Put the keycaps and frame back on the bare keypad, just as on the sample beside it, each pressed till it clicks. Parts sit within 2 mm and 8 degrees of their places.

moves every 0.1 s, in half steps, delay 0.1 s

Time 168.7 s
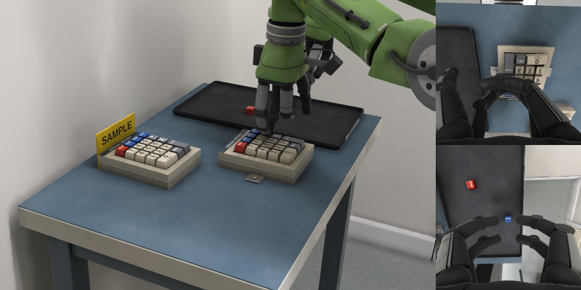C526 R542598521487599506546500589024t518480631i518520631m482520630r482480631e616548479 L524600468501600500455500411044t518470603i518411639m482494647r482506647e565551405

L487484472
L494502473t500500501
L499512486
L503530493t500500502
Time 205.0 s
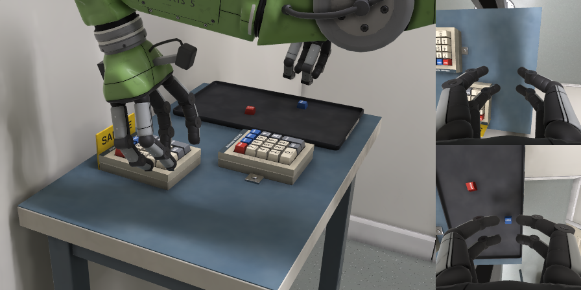C526 R541598521487599506546500589024t518480631i518520631m482520630r482480631e616550479 L481588421532595496457511410048t518523647i518459647m482477647r482523647e535532401

Li500505500
Li500505500
Li500505500
Li500505500
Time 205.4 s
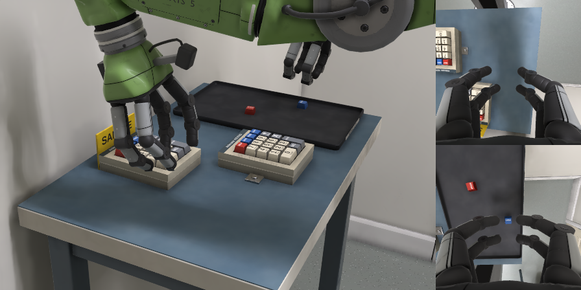C526 R541598521487599506546500589024t518480631i518520631m482520630r482480631e616550479 L481588421532595496457511410042t518523647i518465647m482477647r482523647e535532401

Li500505500
Li500505500
Li500505500
Li500505500
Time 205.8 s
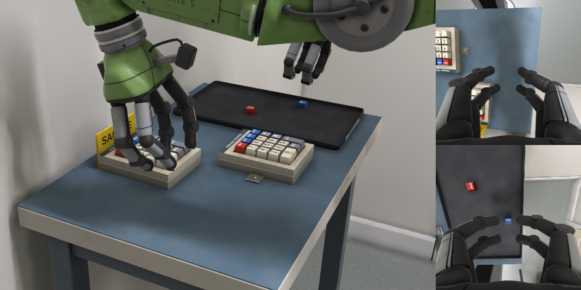C526 R541598521487599506546500589024t518480631i518520631m482520630r482480631e616550479 L481588421532595496457511410037t518523647i518470647m482477647r482523647e535532401

Li500505500
Li500505500
hold
hold
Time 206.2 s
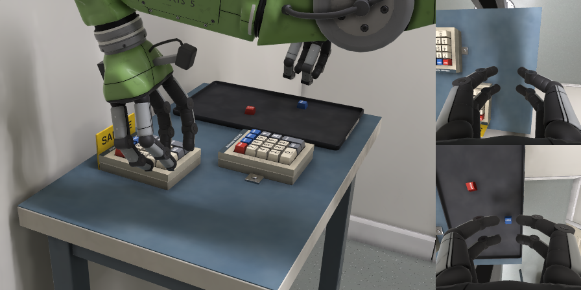C526 R541598521487599506546500589024t518480631i518520631m482520630r482480631e616550479 L481588421532595496457511410031t518523647i518475647m482477647r482523647e535532401

done
